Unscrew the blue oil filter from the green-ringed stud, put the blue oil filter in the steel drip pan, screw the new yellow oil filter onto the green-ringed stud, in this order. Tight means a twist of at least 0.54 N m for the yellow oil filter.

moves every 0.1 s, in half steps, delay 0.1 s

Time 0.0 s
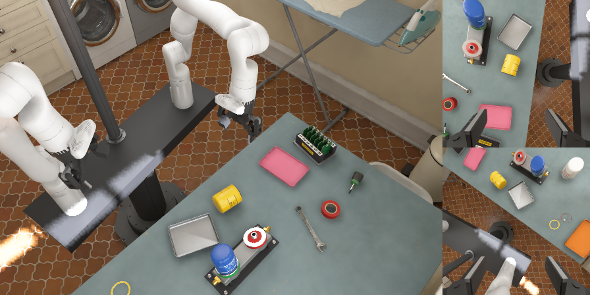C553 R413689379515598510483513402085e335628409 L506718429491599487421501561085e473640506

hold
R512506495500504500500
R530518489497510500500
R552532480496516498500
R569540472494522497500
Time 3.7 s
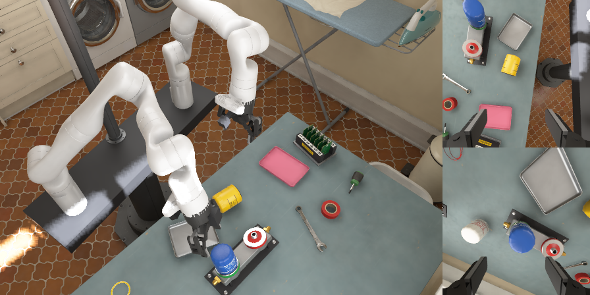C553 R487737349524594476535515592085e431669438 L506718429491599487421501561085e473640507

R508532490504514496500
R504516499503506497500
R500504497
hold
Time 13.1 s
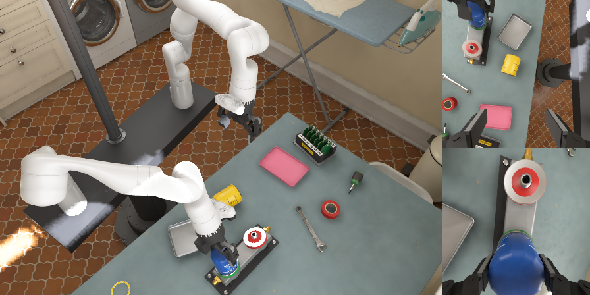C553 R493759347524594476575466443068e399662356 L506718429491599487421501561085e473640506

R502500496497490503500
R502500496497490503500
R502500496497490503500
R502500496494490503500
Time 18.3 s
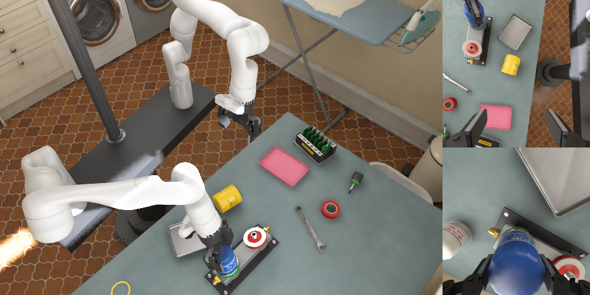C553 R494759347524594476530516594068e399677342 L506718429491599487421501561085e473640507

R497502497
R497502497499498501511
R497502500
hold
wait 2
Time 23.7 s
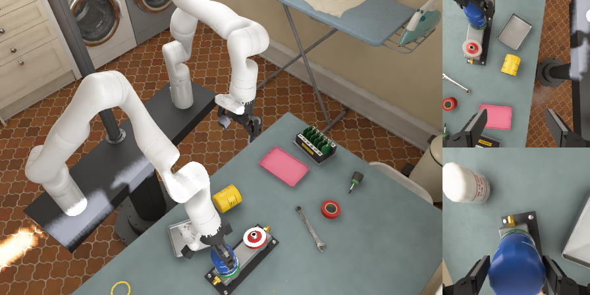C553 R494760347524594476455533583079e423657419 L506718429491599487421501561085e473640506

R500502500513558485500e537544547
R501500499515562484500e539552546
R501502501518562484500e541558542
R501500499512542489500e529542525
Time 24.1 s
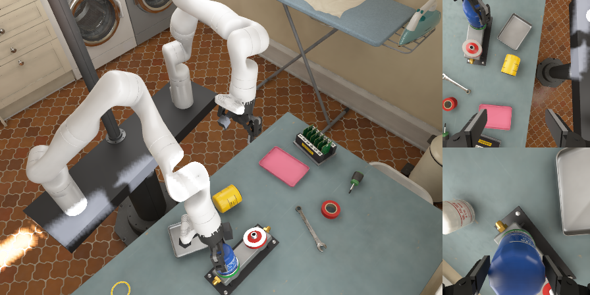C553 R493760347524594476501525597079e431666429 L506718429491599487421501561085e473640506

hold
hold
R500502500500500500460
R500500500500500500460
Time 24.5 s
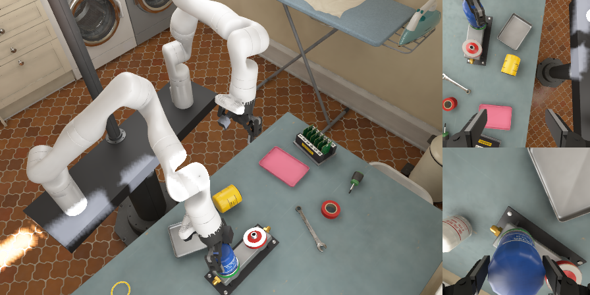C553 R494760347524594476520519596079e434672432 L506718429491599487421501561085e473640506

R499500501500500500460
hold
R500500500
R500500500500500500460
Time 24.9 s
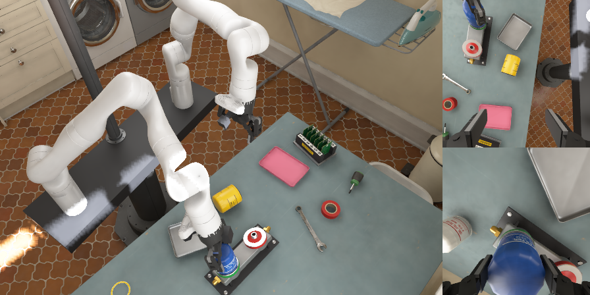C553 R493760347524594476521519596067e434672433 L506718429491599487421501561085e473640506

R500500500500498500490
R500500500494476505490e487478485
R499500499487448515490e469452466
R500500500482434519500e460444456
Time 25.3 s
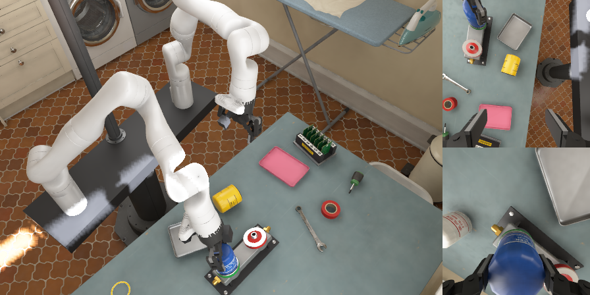C553 R493760347525594477508522597068e433669431 L506718429491599487421501561085e473640507

R499500499483430520500e457444441
R500500500482424519500e456448440
R503498500481422518500e458456439
R500498500479432516500e467468455
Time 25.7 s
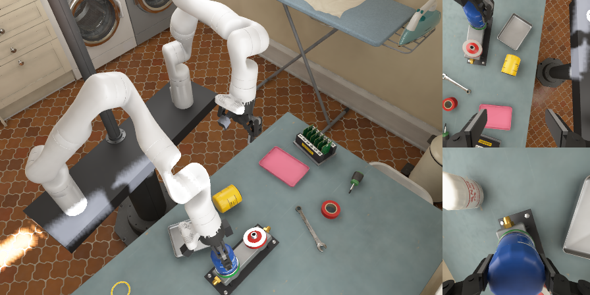C553 R493760347524594476454533583067e424658419 L506718429491599487421501561085e473640507

R500496500489436518500
R500496500488438516500
R501496501486440518500
R501498501482442513500
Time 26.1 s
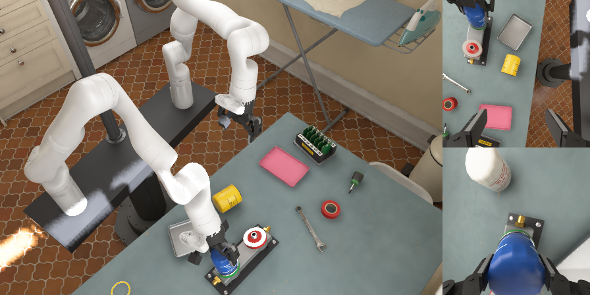C553 R493760346524594477419533548068e419653411 L506718428491599487421501561085e473640507

R501498501482440513500
R503498503482440513500
R503498503484438515500
R501498501484440512500
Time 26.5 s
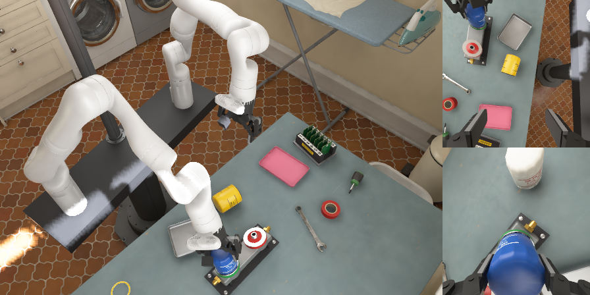C553 R493760346524594476403526505068e417652407 L506718429491599487421501561085e473640507

R501498499484440515500
R501498499485442516500
R501498501484442518500
R500498503484440509500
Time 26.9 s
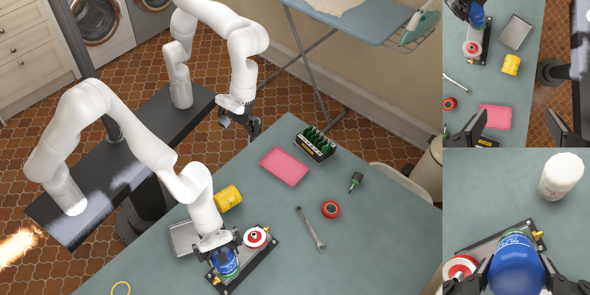C553 R494760346523594476409512460068e415651403 L507718429491599487421501561085e473640507

R500498503484440518500
R500498503485440516500
R501498499485442516500
R501498499485440516500
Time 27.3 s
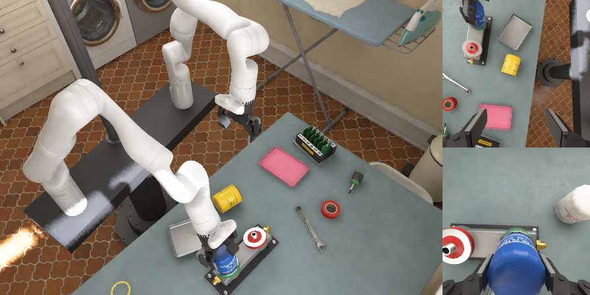C553 R493760347524594475435497424068e412649400 L506718428491599487421501561085e473640507

R500498500485440513500
R499500501487442515500
R496502501485440516500
R496502501484440518500
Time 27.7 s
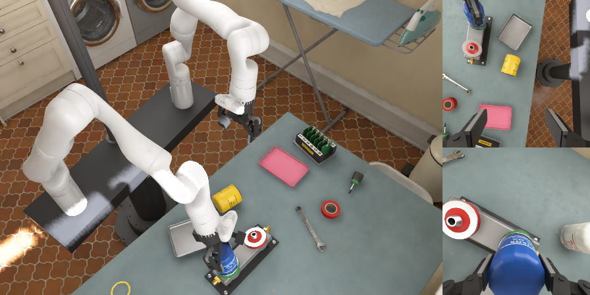C553 R494759347524594476474482405068e410649395 L506718428491599487421501561085e473640507

R494502500489440515500
R496502498485440516500
R500500500484440518500
R499500499484440518500
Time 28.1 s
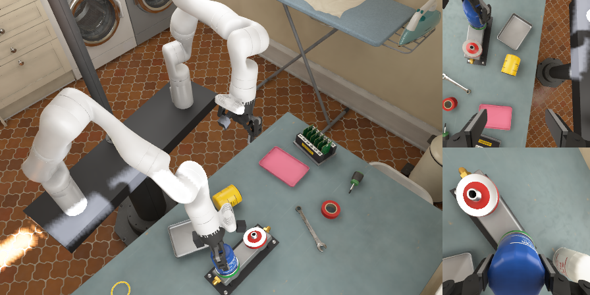C553 R494760347524594476519471406068e408649391 L506718429491599487421501561085e473640507

R499500499484440515500
R499500499482442513500
R497500497487440515500
R496500496488440516500
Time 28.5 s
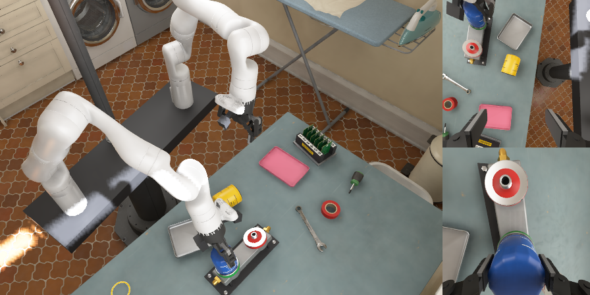C553 R494760347524594475560466428068e407649388 L506718429491599487421501561085e473640507

R499500496485442516500
R500500497485440516500
R499500496483442511500
R500500497484442512500
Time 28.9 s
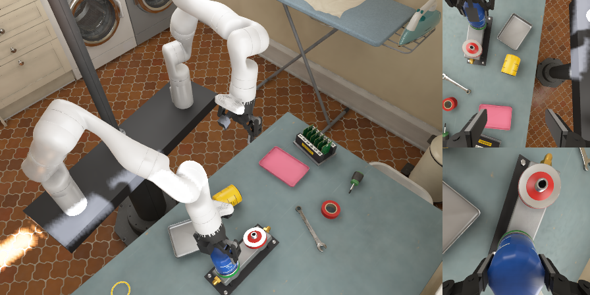C553 R493760347523594477588470464068e406650383 L506718429491599487421501561085e473640507

R500500497482442513500
R501500499485440516500
R501500501484436518500e491514460
R501500504481430518500e484520444
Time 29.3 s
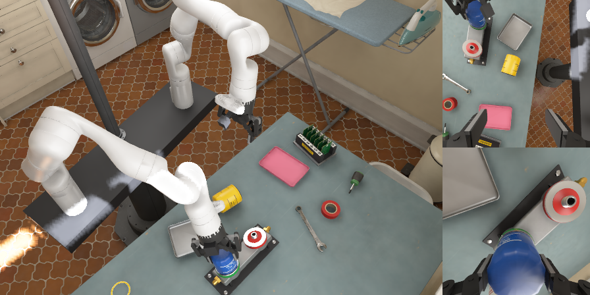C553 R493760346523594477597478508068e404651378 L506718428491599487421501561085e473640507

R501500501481428518500e482524435
R501500499483426520500e485536427
R501498499484430518500e488538433
R501500501482432516500e489540437
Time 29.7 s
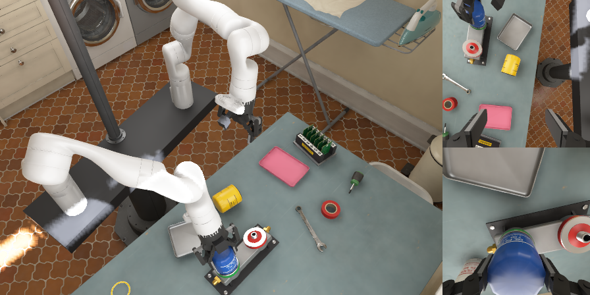C553 R493760347524594476580494559068e401656365 L506718429491599487421501561085e473640507

R501500501484436518500e494546440
R497502503487438515500e491544443
R497502503485438516500e498548450
R499502501488450514500e501542459
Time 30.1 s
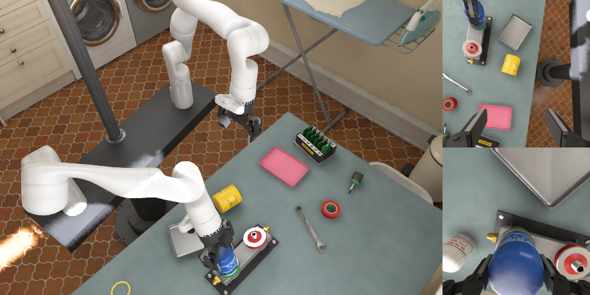C553 R494759347524594475545512589068e399665352 L506718428491599487421501561085e473640507

R499502501494474508500e500524479
hold
hold
R497502500499496501511
hold
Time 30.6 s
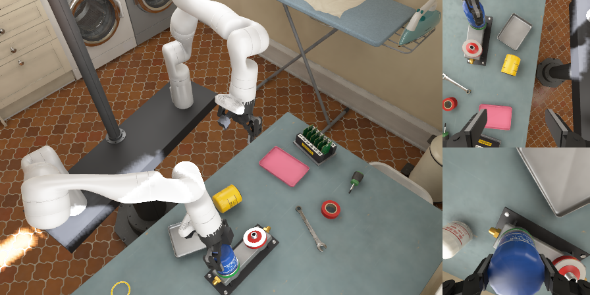C553 R494759347524594476530517594067e399671347 L506718429491599487421501561085e473640507

hold
hold
R501500501
hold
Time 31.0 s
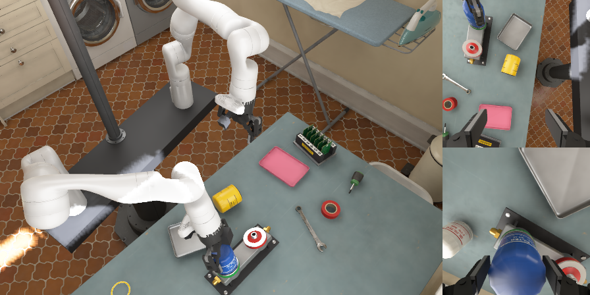C553 R493759346524594475529517594078e399671347 L506718429491599487421501561085e473640507

R501502501501502499500
R500502500506522495500e499480517
R499500499512546489500e501460540
R501496501515554487500e502452550
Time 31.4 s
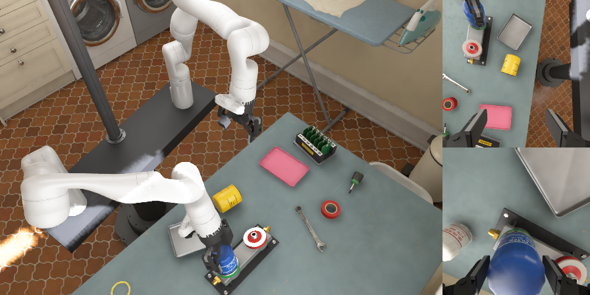C553 R493760346524594475536515592078e399669349 L506718429491599487421501561085e473640507

R500498500516558485500e502454552
R500500500516562482500e504456555
R500498503516562482500e507458561
R499498501516564482500e511464563
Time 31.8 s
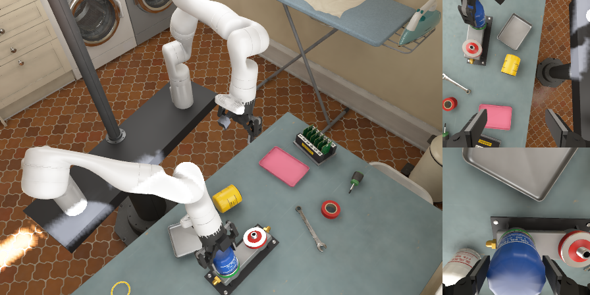C553 R494760346524594476574498567078e400659361 L506718429491599487421501561085e473640506

R499498499516568482500e513468564
R500498500519568482500e517474566
R500498500518566484500e518478565
R500498497515560484500e517484557
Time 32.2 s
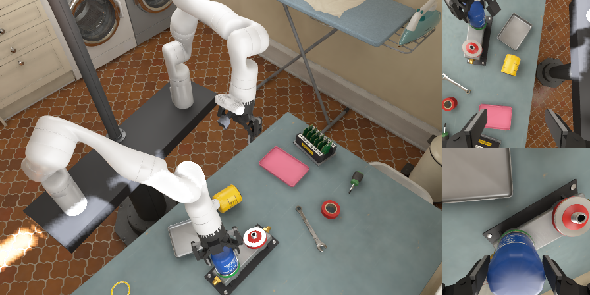C553 R493760347524594476596481520078e403652375 L506718429491599487421501561085e473641506

R500500500513554485500e516488553
R500498500512554486500e514492542
R501500501513554485500e510496529
R500500500513554485500
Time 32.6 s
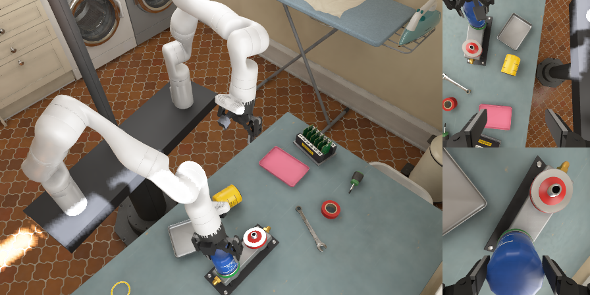C553 R494759347524594476591470473078e407649386 L506718429491599487421501561085e473641506

R499500499515554487500
R500500503515554487500
R500500500512554486500
R500500500512554486500
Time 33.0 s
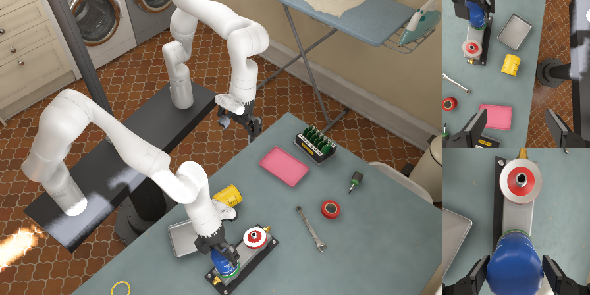C553 R494760347524594476567466434078e408649391 L506718429491599487421501561085e473640506

R500500500515554487500
R499502499515554487500
R500502500513556485500
R500500500513556485500
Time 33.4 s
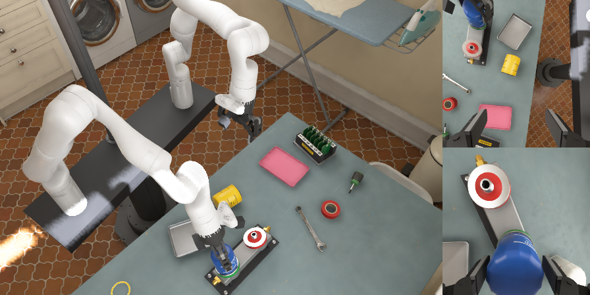C553 R494760346524594476529469409078e410649394 L506718429491599487421501561085e473640506

R500498500515556487500
R500500500515556487500
R500502503513556485500
R500502500513556485500
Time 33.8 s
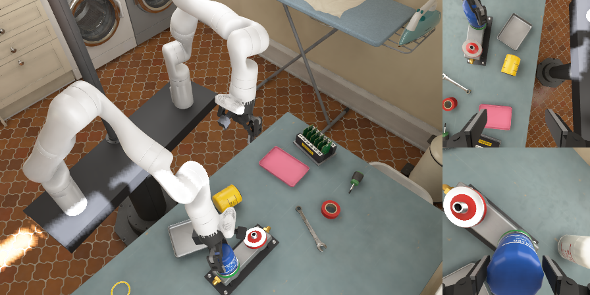C553 R494759346524594476484480403078e412650398 L506718429491599487421501561085e473640506

R500498500513556485500
R499500499515556487500
R499502501515556487500
R499502499513556485500
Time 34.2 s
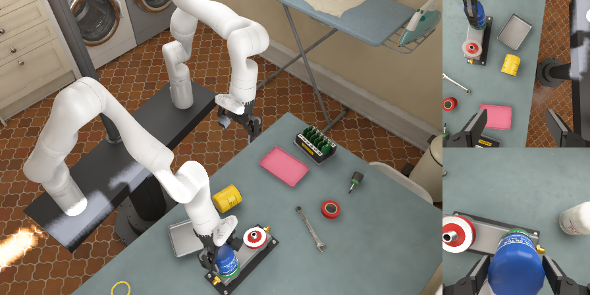C553 R494759347524594476442494419078e414650402 L506718429491599487421501561085e473640506

R501500501513556485500
R500500500515556487500
R500500500515554487500
R500500500513556485500
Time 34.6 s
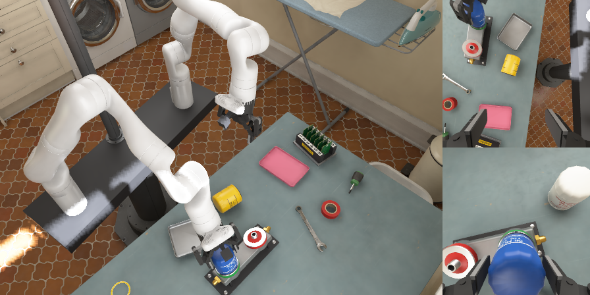C553 R493760347524594476413510452078e415651406 L506718429491599487421501561085e473640506

R501500501513556485500
R500500500515556487500e514510525
R499500499515556487500
R500500500515554487500
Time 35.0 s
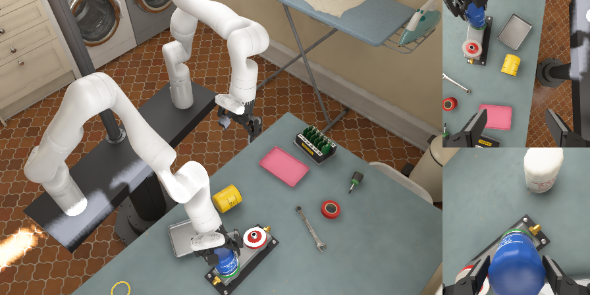C553 R493760347524594476403524496078e418652411 L506718429491599487421501561085e473640506

R500502500513554488500
R501500499512554486500
R501500501513554485500
R500500500515554487500
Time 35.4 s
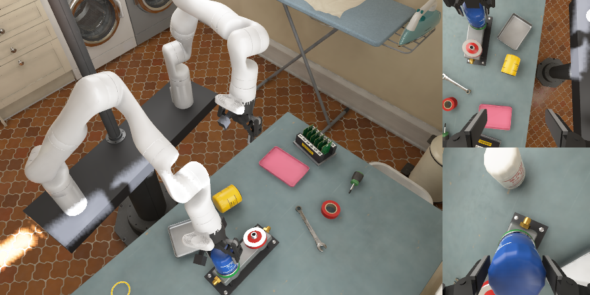C553 R494760347524594476414532539078e420654415 L506718429491599487421501561085e473640506

R500502500515554487500
R500500500513556485500
R499502499516562485500e525526537
R500500500518568484500e539544551
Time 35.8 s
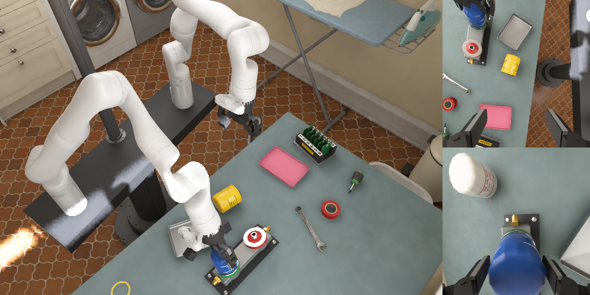C553 R493760347524594476444534575078e423657419 L506718429491599487421501561085e473640506

R501500501516568482500e543554553
R500500500516564482500e542556549
R500502500518562484500e541560539
R501502499516560485500e540564532
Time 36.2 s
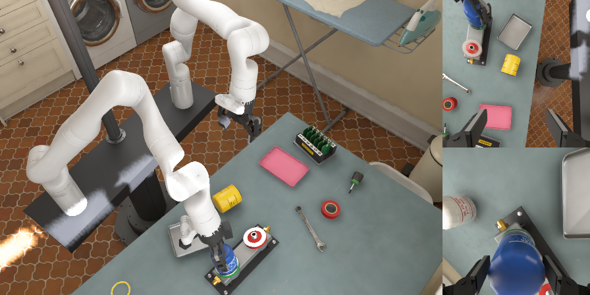C553 R493759347524594475494527596078e431668430 L506718429491599487421501561085e473640506

R501502499515558487500e537564526
R499502499515554487500e533562521
R500500500513552485500e530560516
R500502500512544489500e525552510
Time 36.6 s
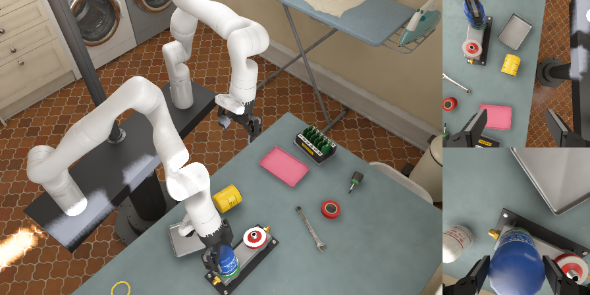C553 R493759347524594475541513590078e440682437 L506718429491599487421501561085e473640506

R500504500506522495500e513528502
Re503506497
R499500499
R499500499500500500460
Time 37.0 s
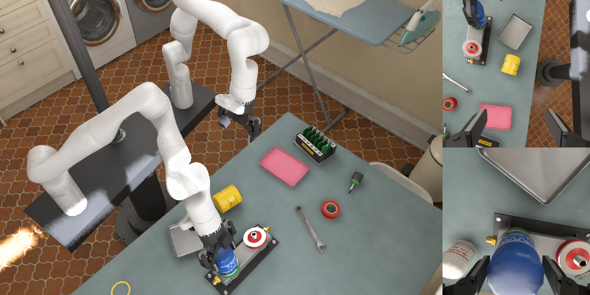C553 R494760347524594475559506581078e443689438 L506718429491599487421501561085e473640506

R499500499500500500460
R500500500500500500460
hold
R500500500500500500460
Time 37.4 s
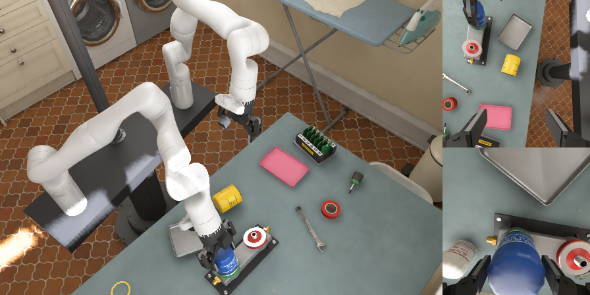C553 R494760347524594475559506581071e443688438 L506718429491599487421501561085e473640507

R500500500500500500490
R500500500500490503490
R500500500494470508490e483466491
R500500500487452512500e472440487
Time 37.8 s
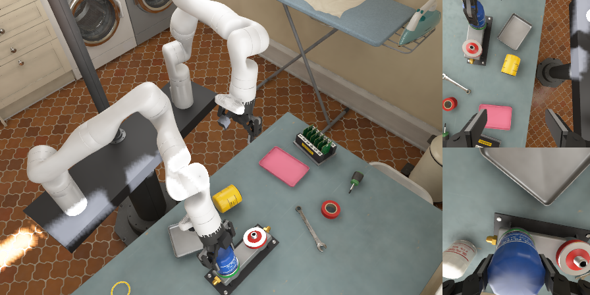C553 R494760347524594476557507582068e443688438 L506718429491599487421501561085e473640507

R500500500485444513500e467434484
R499500499487440515500e466434472
R497500500485436516500e462434467
R497498500485432516500e457432461
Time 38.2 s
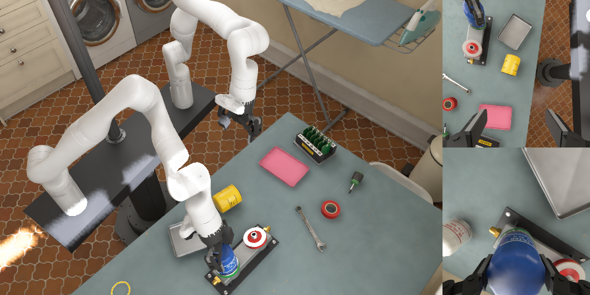C553 R494760347523594475521520596068e436675434 L506718429491599487421501561085e473640507

R500496500484432518500e457436453
R500496500481426520500e456442448
R500496500479424519500e454446444
R499498499478428517500e460458453
